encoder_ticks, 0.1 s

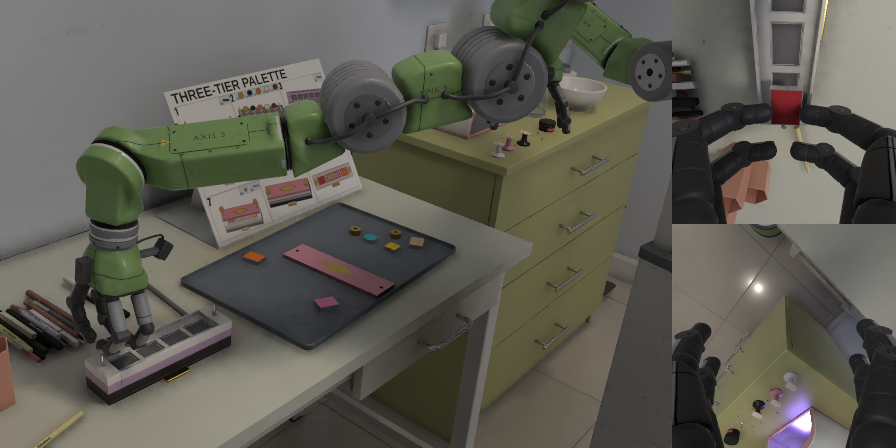R joints 10 -35 88 55 127 139 64, 436 -259 203, 0 0 -100, 60 80 0, 126, tips 18 -74 147, 18 74 147, -18 74 147, -18 -74 147. L joints 60 24 39 19 23 -91 -24, 340 690 75, -2 12 -99, -99 -15 0, 20, tips 18 19 130, 18 -17 131, -18 -14 129, -18 14 129. Torso joints 766. Base. Camera -502 1012 695, 69 -57 -44, -61 -79 6
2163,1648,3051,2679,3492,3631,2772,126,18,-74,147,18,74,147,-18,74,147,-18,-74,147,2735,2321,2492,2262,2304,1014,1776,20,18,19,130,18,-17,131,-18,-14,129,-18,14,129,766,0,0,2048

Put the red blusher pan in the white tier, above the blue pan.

2163,1649,3050,2679,3492,3631,2772,126,18,-74,147,18,74,147,-18,74,147,-18,-74,147,2734,2340,2455,2256,2291,1044,1767,5,18,16,129,18,-14,129,-18,-14,129,-18,14,129,766,0,0,2048
